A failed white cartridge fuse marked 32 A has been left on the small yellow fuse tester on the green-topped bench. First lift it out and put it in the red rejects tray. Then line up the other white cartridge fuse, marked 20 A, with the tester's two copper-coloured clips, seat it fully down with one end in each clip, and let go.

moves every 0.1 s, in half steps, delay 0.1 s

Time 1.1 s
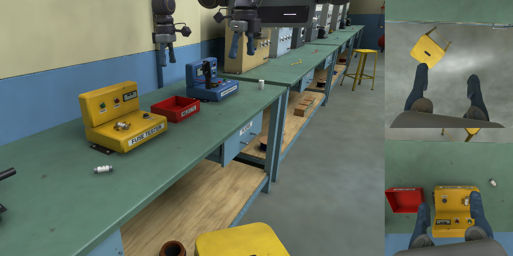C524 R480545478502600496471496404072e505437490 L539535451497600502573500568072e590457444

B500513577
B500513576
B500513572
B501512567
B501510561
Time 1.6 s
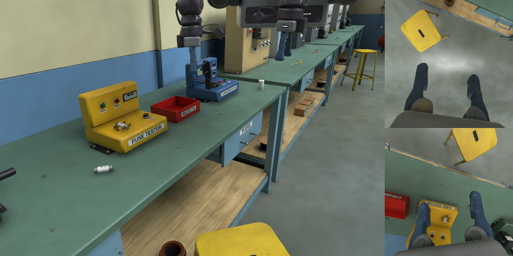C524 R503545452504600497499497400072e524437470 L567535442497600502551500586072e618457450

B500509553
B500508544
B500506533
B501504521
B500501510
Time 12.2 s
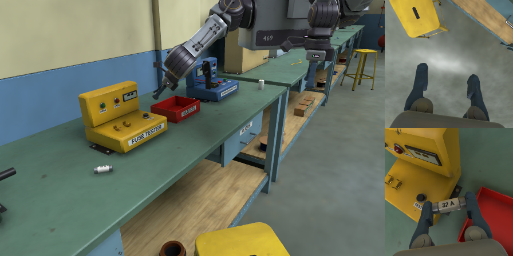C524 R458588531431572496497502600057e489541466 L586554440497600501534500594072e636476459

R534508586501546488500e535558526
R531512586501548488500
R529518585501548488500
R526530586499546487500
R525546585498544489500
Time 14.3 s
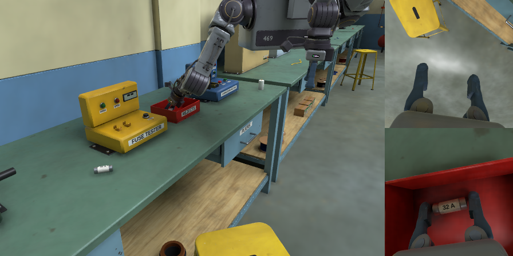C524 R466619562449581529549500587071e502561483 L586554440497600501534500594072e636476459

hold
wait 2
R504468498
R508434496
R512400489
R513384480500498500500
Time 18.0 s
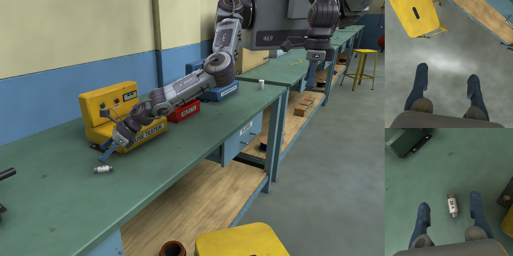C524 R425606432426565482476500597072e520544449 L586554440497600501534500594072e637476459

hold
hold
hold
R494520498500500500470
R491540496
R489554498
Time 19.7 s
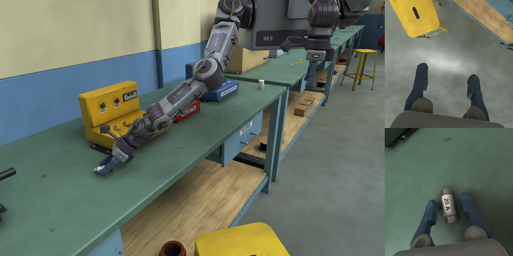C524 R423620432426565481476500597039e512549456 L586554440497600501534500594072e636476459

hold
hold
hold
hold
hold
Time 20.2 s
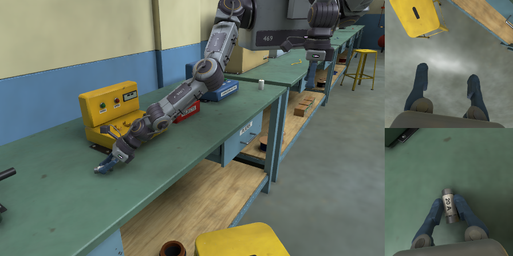C524 R423620432426565481476500597017e512549456 L586554440497600501534500594072e636476459

hold
hold
R499468497
R499436497500496500500
R499402497500488500500
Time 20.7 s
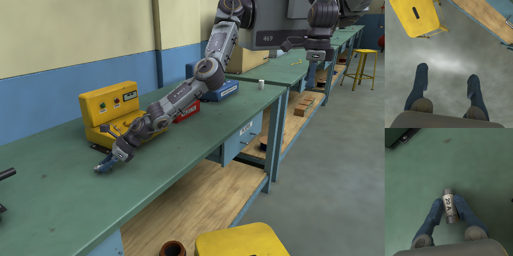C524 R423617432426565481475500597017e512549455 L586554440497600501534500594072e636476459

R502386501500478500500
R505382521500468500500
R510392546499462502500
R515424578499460502500
R518456604499460502500
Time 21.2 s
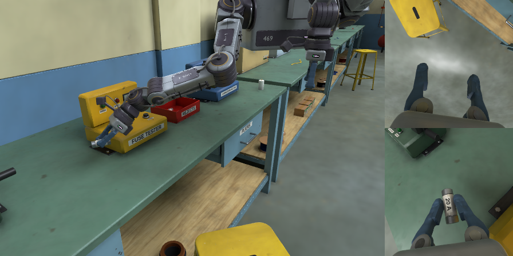C524 R424595436431565468458500591017e521543448 L586554440497600501534500594072e636476459

R522482621500462500500
R522494628500462500500
R523498629501462498500
R525498631501462498500
R526504629501462498500
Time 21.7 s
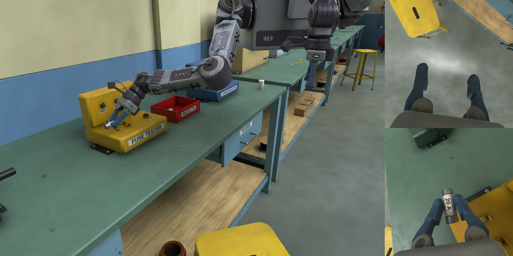C524 R428591460442564450435500576017e517547452 L586554440497600501534500594072e636476459

R526512626500464500500
R522514607500468500500
R518510584500474500500
R512504554500482500500
hold
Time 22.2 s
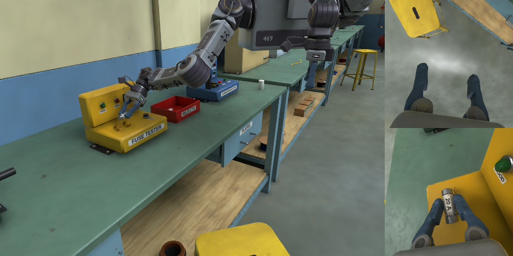C524 R433593483454565439419499559017e500548461 L586554440497600501534500594072e637476459

hold
hold
hold
R492508487
R484514474
R478520465
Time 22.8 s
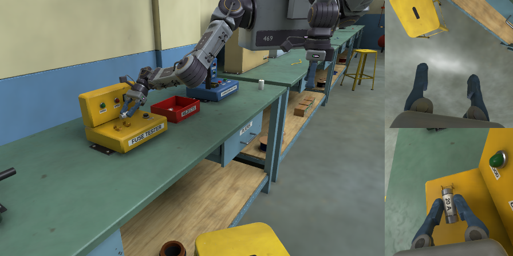C524 R433593485456564437418500557017e498548464 L586554440497600501534500594072e636476459

R479522467500498500500
R485524475
R493526486
R497526493
R499524497
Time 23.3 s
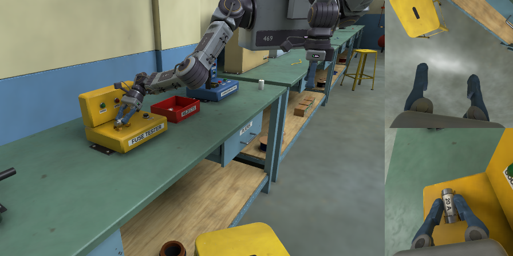C524 R429598479457564437417500556017e499550465 L586554440497600501534500594072e636476459

R501516498
hold
hold
R500502500
hold
hold
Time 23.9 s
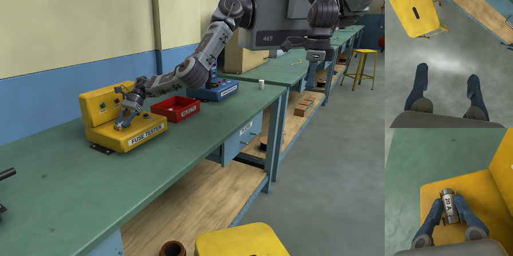C524 R429601478457565437417500556017e499550465 L586554440497600501534500594072e636476459

R500502500500500500525
hold
hold
hold
hold
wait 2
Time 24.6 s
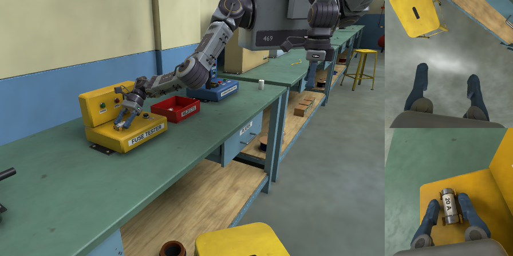C524 R429602478457565437417500556039e499550466 L586554440497600501534500594072e636476459

hold
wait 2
R502482501
R503460502
R511436505
R523422509
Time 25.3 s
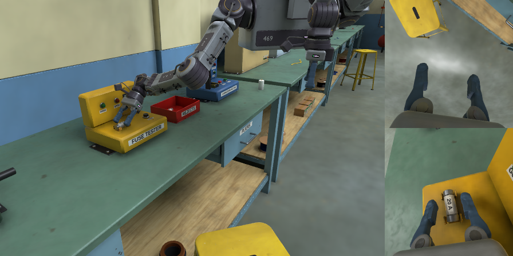C524 R430598479457565437417500556042e499550465 L586554440497600501534500594072e636476459

R537414513
R547416513
R544428513
R538442511
R524464507
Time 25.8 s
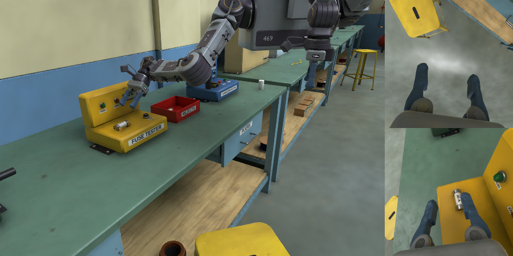C524 R438581481456565438418499557042e501545459 L586554440497600501534500594072e636476459

R512482503
hold
hold
hold
hold
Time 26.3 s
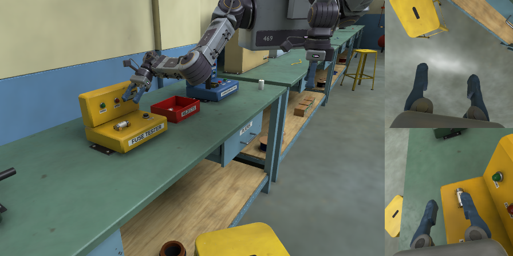C524 R440578482457565437417500556042e501544457 L586554440497600501534500594072e636476459

hold
hold
hold
hold
hold
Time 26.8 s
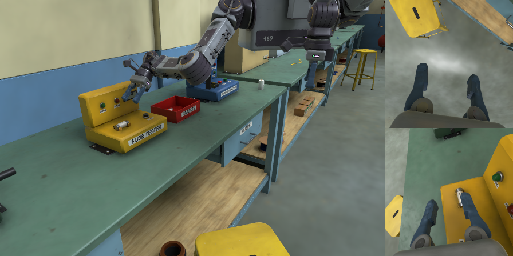C524 R440578482457565437417500556042e501544457 L586554440497600501534500594072e636476459

done
